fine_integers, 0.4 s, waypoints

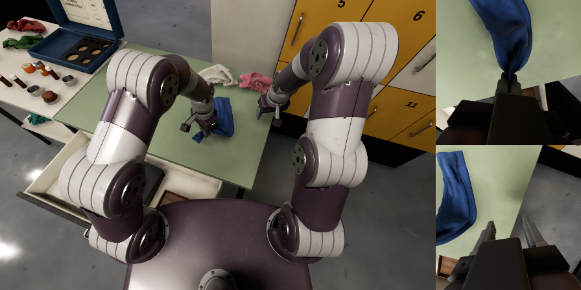R 498 -195 260, 27 0 -96, 13 -99 4, 60. L 433 46 227, 1 0 -100, -77 -64 0, 9. Base. Head 0 60. Camera 9 -1 868, 50 0 -87, 0 -100 0
49841,-19485,25984,30869,2070,4165,5996,43309,4650,22696,-28450,13314,-122,871,0,0,0,-21,10480

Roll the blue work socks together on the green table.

49831,-19487,25979,30864,2071,4171,5996,44502,3833,26800,-28456,13316,-97,496,-2,7,0,-25,10479
